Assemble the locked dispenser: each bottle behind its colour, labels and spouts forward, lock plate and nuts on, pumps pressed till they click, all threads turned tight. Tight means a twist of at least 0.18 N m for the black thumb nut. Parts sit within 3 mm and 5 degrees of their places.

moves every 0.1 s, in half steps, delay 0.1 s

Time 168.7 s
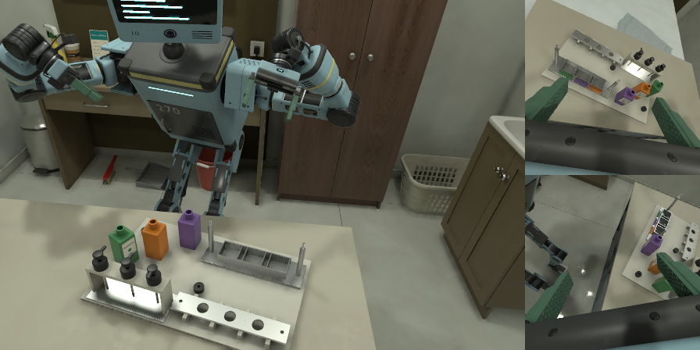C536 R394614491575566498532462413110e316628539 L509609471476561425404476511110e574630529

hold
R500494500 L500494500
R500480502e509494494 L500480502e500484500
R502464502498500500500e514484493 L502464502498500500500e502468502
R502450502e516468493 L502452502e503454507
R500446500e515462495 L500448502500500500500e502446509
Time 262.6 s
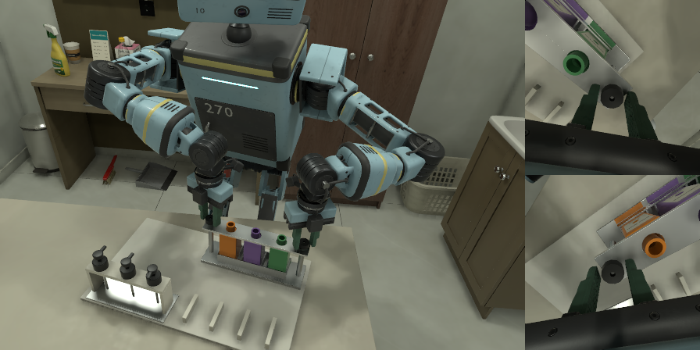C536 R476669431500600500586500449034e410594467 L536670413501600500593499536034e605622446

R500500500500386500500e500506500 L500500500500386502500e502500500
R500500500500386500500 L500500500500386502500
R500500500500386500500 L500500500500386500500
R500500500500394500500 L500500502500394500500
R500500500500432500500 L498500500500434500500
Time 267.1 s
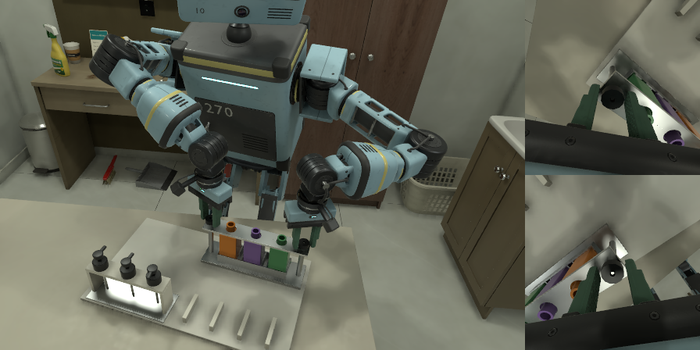C536 R476669431500600500418501558034e418580469 L536670413501600500404501472034e605619446

R500500498498386500500 L500500500500386500500
R500500500498386500500 L500500500500388500500
R500500500500386500500 L500500500500386500500
R500500500502386500500e492518498 L500500500500386500500
R500500500500388500500 L500500500500386500500
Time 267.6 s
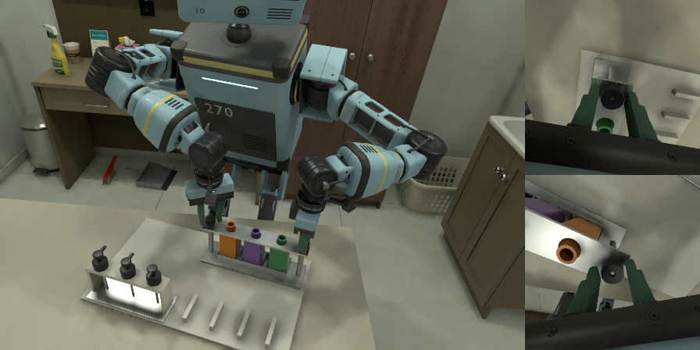C536 R476669431500600500410500456034e414587468 L536670413500600499479500402034e605620446

R500502500500386500500 L500500500500384500500
R500502500500386500500 L500502500502388500500e500500500
R500500500500386500500 L500500500500388500500
R500500500500386500500 L500500500500386500500
R500502500500386500500 L500500500500386500500
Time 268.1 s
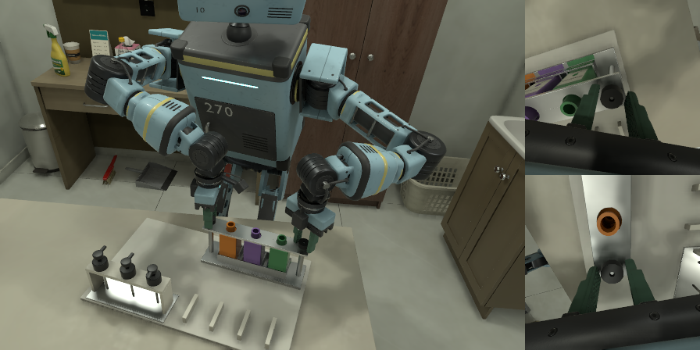C536 R476669431500600500496500400034e412591467 L536670413501600499576499435034e605620446

R500500500500386500500e496508499 L500500500500386500500
R500500500500386500500 L500500500500386500500e500502500
R500500500500386500500 L500500500500386500500
R500498500500386500500 L500500500500386500500
R500502500502386500500 L500502500500386500500
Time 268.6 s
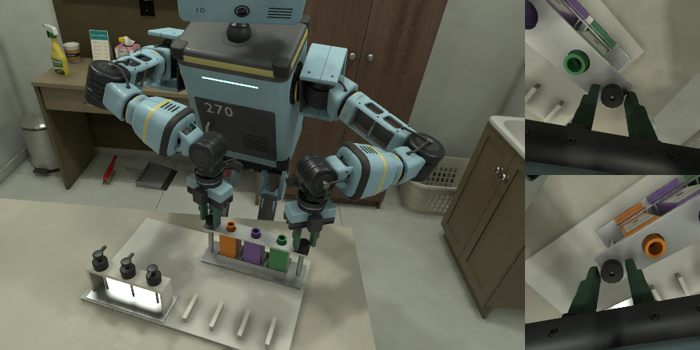C536 R476669431500600500587500450034e411594467 L536670413501600499593500536034e605622446

R500500500500386500500 L500500500500386500500e500502500
R500500500500386500500 L500500500500386502500
R500500500500386500500 L500500500500386502500
R500500500500394500500 L500500500500394500500
R500500500500434500500 L500500500500434500500
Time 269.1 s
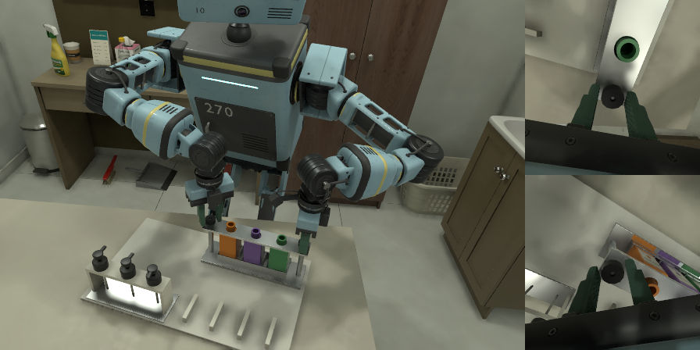C536 R476669431500600500586500551034e410598467 L536670413500600499514501599034e605623447

R500500500500476500500 L500500500500476500500
hold
hold
R500500500500548500466e504488499 L498500500500548500466
R500500500500596500500 L498500500500596500500e499490496
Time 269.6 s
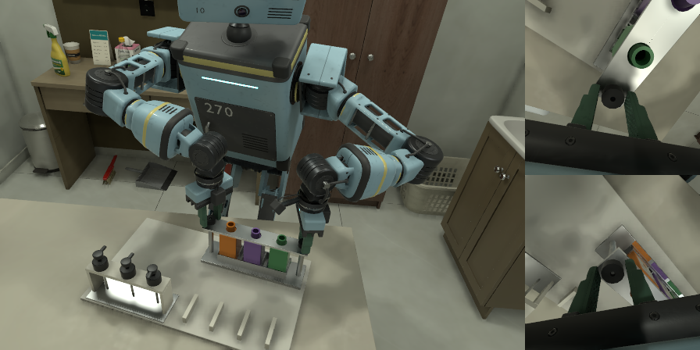C536 R476669431500600500577500564034e409599467 L536670413500600499498501600034e605624447

R500500500500614500500 L498498500500614500500
R500500500500614500500 L500498500500614500500
R500500500500614500500 L500498500500614500500
R500500500500614500500 L500498500500614500500
R500500500500614500500e506484499 L500498500500616500500e500490498
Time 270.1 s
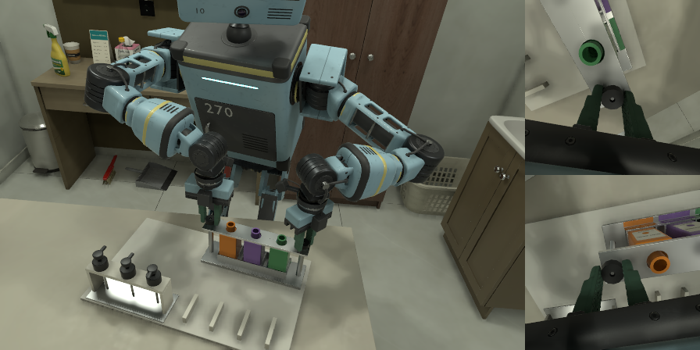C536 R476669431500600500593500464026e410596467 L536670413501600500586500551026e605623446

R500500500500614500500 L500498500500614500500
R500500500500614500500 L500498500500614500500
R500500500500614500500 L500498500500614500500
R500500500500614500500e506484501 L498498500500614500500
R500500500500616500500 L498498500500614500500
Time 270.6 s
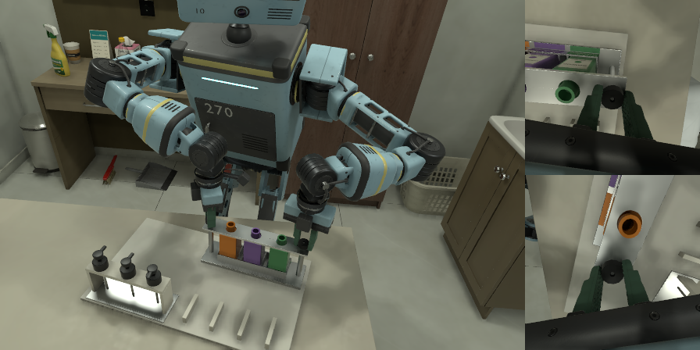C536 R476669431500600500514500401026e411593467 L536670413501600500586499449026e605621446

R500500500500614500500 L498498500500614500500e500490498
R500500500500614500500 L498498500500614500500
R500500500500616500500e510480502 L500498500500616500500
R500500500500614500500 L500498500500614500500
R500500500500614498500 L498498500500616500500
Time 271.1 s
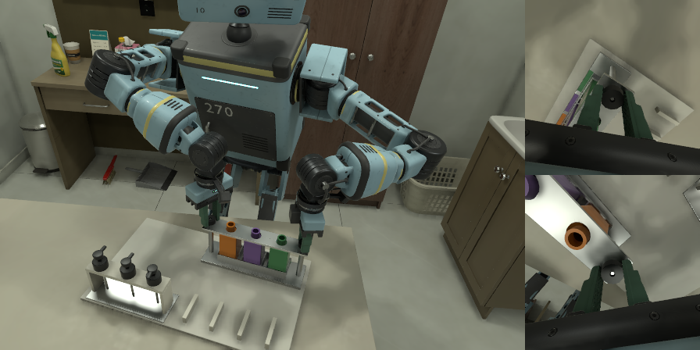C536 R476669431500600500419500441026e413588468 L536670413501600499496500400026e605619446

R500498500500614498500 L498498500500614500500
R500498500500616500500e512478502 L498498500500616500500
R500498500500614500500 L500498500500616500500
R500498500500614500500e518472504 L500498500500614500500e500490498
R500498500500616500500 L500498500500616500500
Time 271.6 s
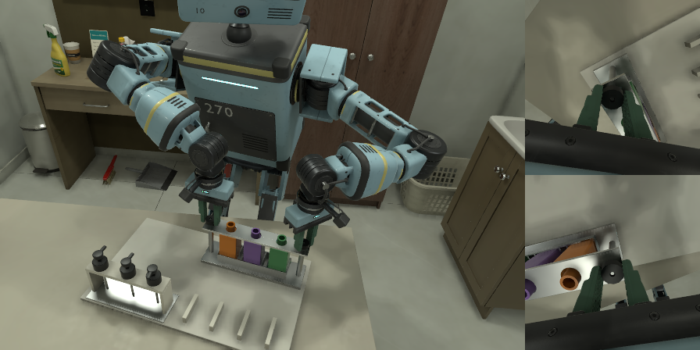C536 R476669431500600500409500542026e416583468 L536670413501600500411500455026e605619446

R500498500500618500500 L500498500500618500500
R500498500500618500500 L500498500500616500500
R500498500500616500500 L500498500500618500500
R500498500500608500500 L500498500500610500500
R500498500500570500500 L500498500500570500500
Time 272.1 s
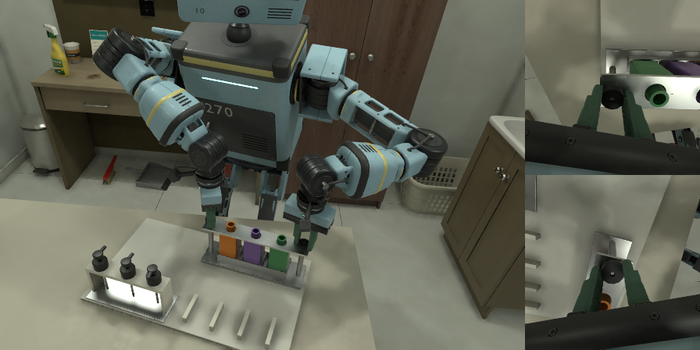C536 R476669431500600499491501600027e421576469 L536670413501600499417501556026e605618446

R500498500500530500500 L500498500500530500500
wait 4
L502496500
hold
hold
R500496500500520500500 L502496500500522500500e502490500
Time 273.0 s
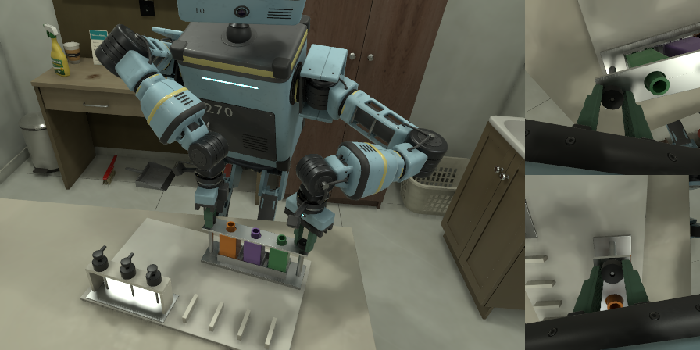C536 R476669431500600500514500599026e423574470 L536670413501600499431501572027e605618446

R500496500500538500500 L502496500500540500500
R502498500500530500500 L502496500500532500500
hold
L500496500
hold
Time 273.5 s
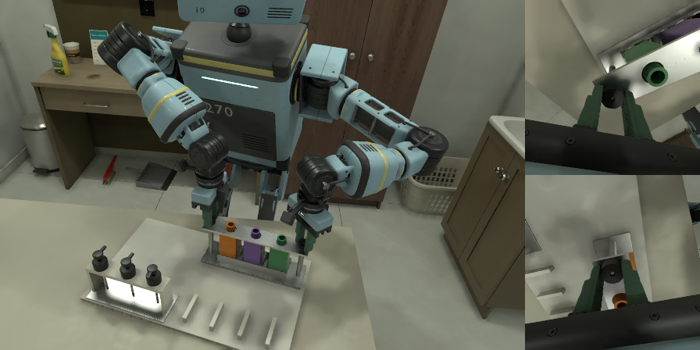C536 R476669431500600500531500595025e424573470 L536670413501600500446500584026e606617446

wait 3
L500494500
hold
hold
R500498500500510500500 L500494500500508500500
R500498500500518500500 L500494500500516500500
L500494500500512500500
hold
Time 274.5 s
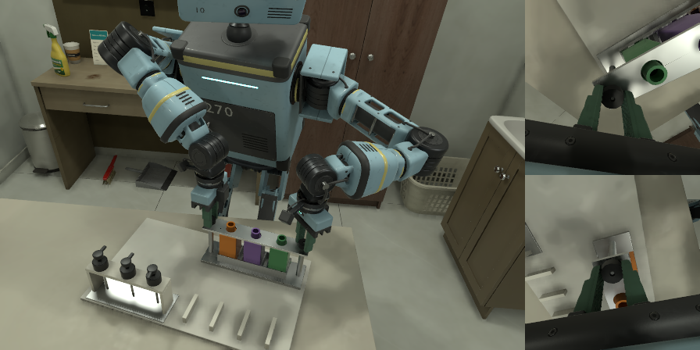C536 R476669431500600500536500593025e424573470 L536670413501600500452501588025e606617446

hold
R500498500500506500500 L500494500500500500510
L500494500500500500508
hold
hold
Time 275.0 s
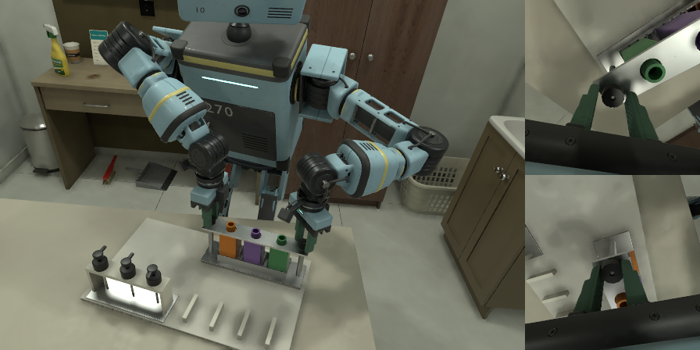C536 R476669431500600500538500593025e425573470 L536669413501600500453501588035e606616445

L500502502500484500500
L500502502500456500500
L500500500500438500500
L500500500500432500500
L500500500500446500500
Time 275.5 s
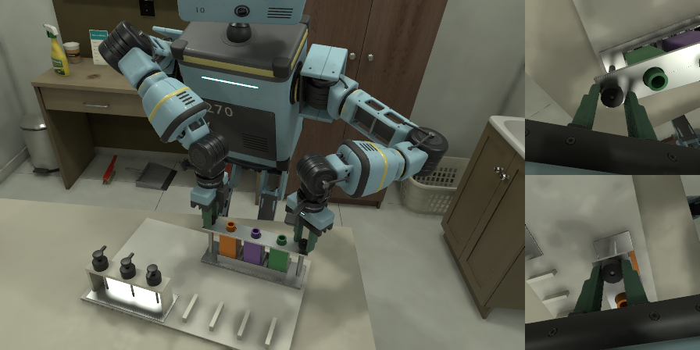C536 R476669431500600500538500593025e425573470 L536669413501600500431501572033e605617445

L500500500500474500500
L500500500500494500467
hold
hold
hold
hold
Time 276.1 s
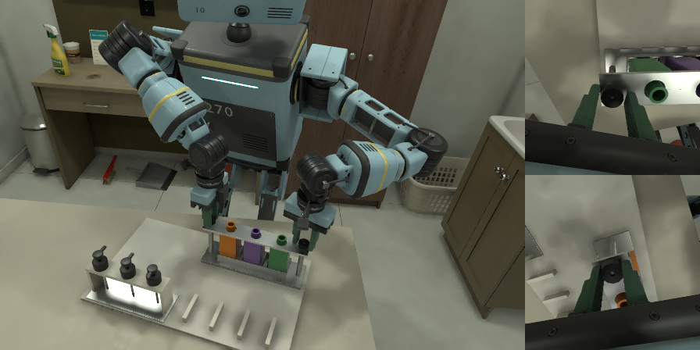C536 R476669431500600500538500592025e425573470 L536669413501600500415501553033e605618446

hold
hold
hold
L500500500500510500500
L500500500500526500500
L500500500500532500500
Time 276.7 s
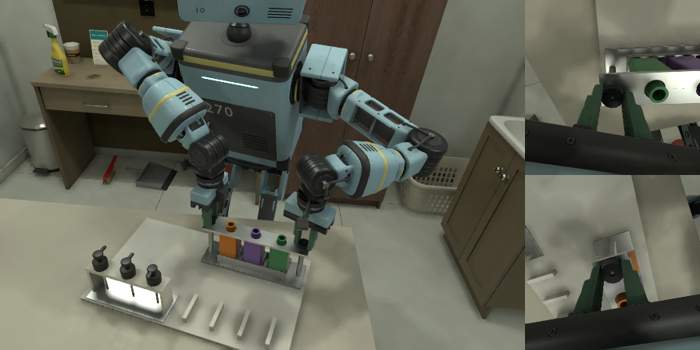C536 R476669431500600500539500592025e425573470 L536669413501600500417501556026e605618446

L500500500500520500500
L500500502500510500500
hold
hold
R500498500500502500510 L500500500500504500510
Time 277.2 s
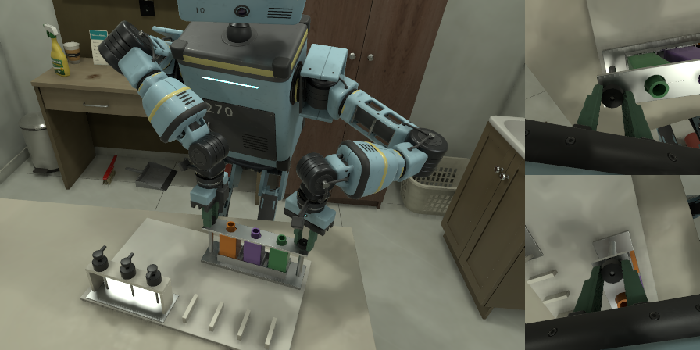C536 R476669431500600500539500592025e425573470 L536669413501600500423501564026e605618446

L500500500500504500509
hold
hold
R500494500500494500500 L500492500500494500500
R500482500500484500500 L500480500500484500500
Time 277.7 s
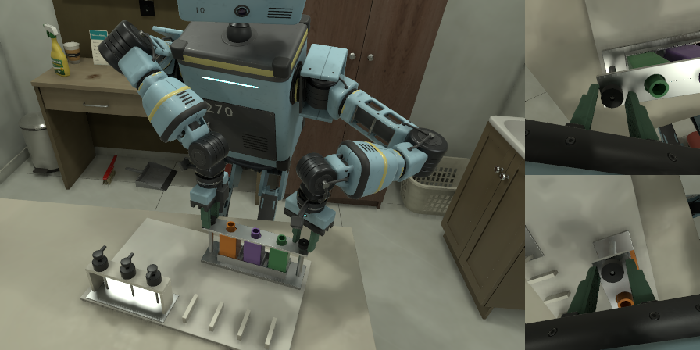C536 R476669431500600500539500592035e425572471 L536669413501600500424501565035e605618446

R500464500500466500500 L500462500500466500500
R500446500500446500500 L500444500500444500500e503478496
R496436501496434499500 L499434494496434501500e499472494
R493436505490430500500 L498434481487432503500
R484446509482432498500 L492444462473438511500
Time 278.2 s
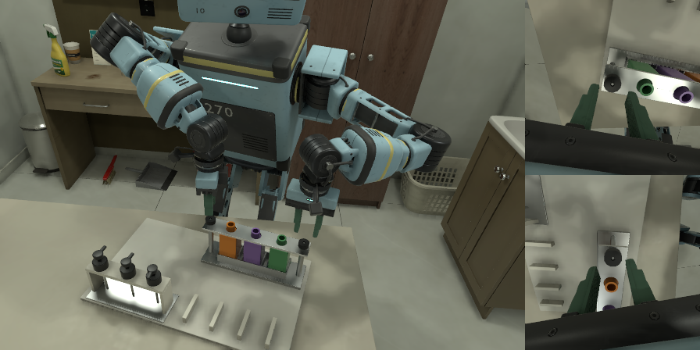C536 R476656431501600497496503600035e420569473 L536656412500600497403501526035e605613445

R474462515470436496500e447452540 L488454438458446516500
R469472522460440496500e441446551 L487462426449454520535
R466474526453442499500 L486464420446458524500
R466476526453444503535e436466552 L487472432452468523500
R466478526454448505500e416502542 L492480451466478517500
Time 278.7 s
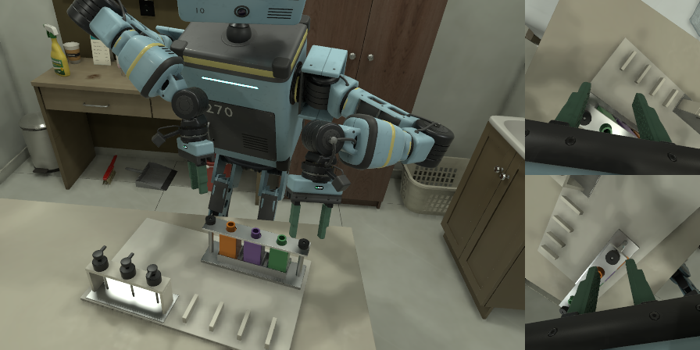C536 R468647437512593466442534574035e405556484 L533644394493589455403483482063e607611446

R471482521460458506500e420522531 L495488473480488510500
R479486514468470506500 L497496487
R491490506481484504500
R498496502
hold
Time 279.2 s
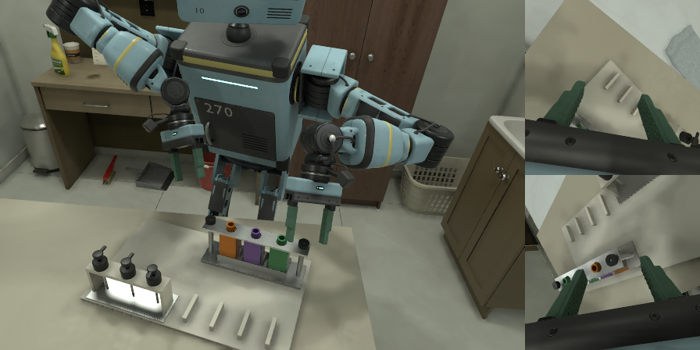C536 R462643441521582446423547542070e389558492 L532642389491582443406475478070e608612446

R500500500500500500500
R500500500
hold
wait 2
R498502500 L502504500
hold
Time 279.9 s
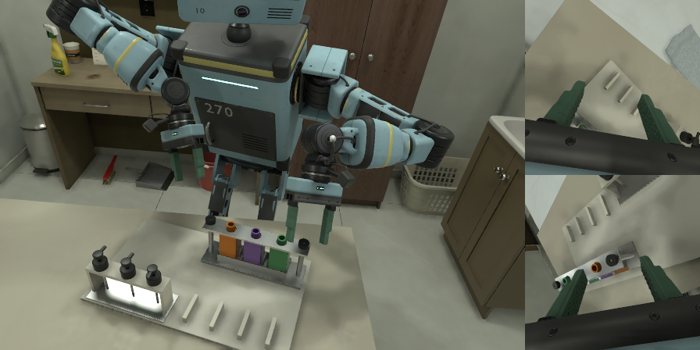C536 R462643441521582446423547542070e389558492 L532642389491582443406475478070e608612447

R500502500
hold
hold
hold
B499503508
B498510523
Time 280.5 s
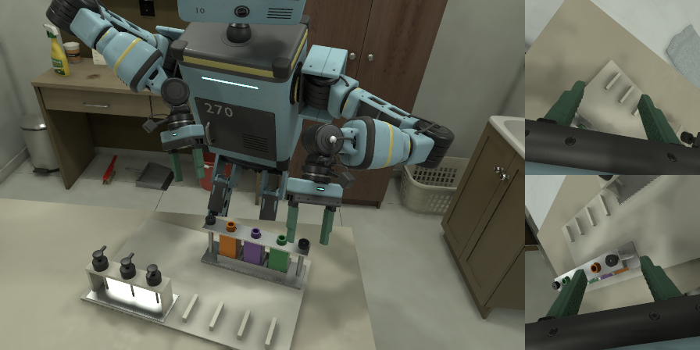C536 R462643441521582446423547542070e389558492 L532643389492582443406475478070e608612447

B497517540
B496523554
B495526561
B494525560
B495521553
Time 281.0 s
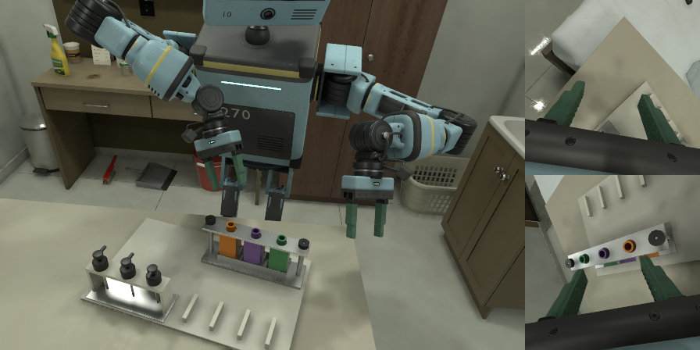C536 R491643435530582451416547528070e407558475 L570643397502582443411475461070e630612465

B497516540
R496500499 B499509521
hold
hold
hold
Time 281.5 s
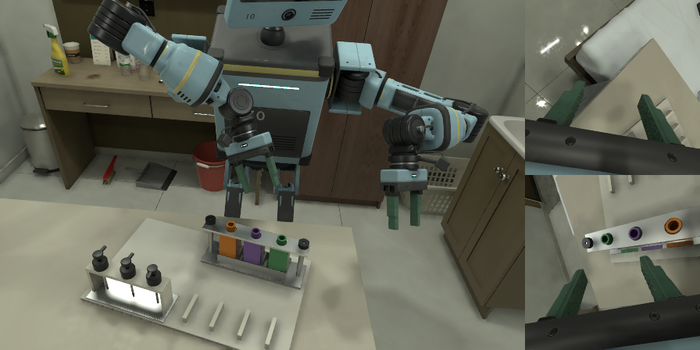C536 R508643435535582454414547519070e423558464 L589643404507582443416474453070e646612481

L500500500
hold
hold
hold
hold
